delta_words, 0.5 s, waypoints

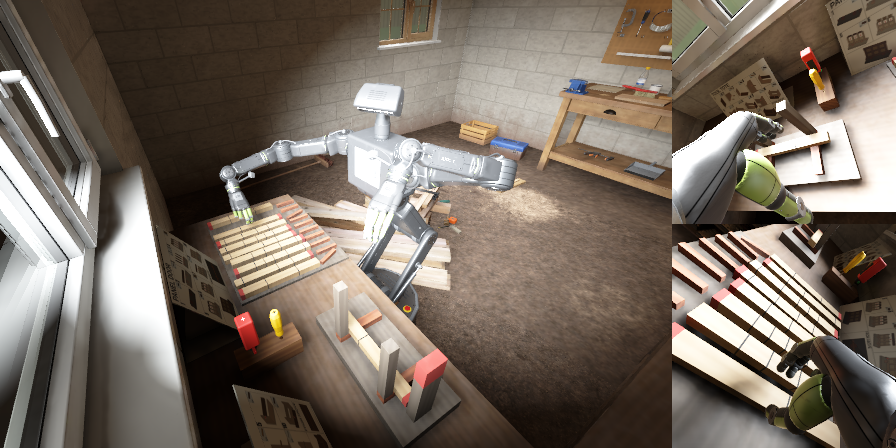R -448 817 1183, 0 100 0, 52 0 -85, 44, tips 15 17 124, 24 76 125, 6 76 125, -10 41 66, -21 39 60. L 108 535 720, 0 100 0, 63 0 78, 96, tips 15 12 123, 21 -106 124, 4 -106 125, -13 -107 122, -28 -104 102. Base. Camera 896, -2 59 81, 100 3 0

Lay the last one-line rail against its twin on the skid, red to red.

R left 5 down 38 away 10 tipaway 0 open 1t500500500i500500500m500500500r500500499l500500500 L right 0 B500500500
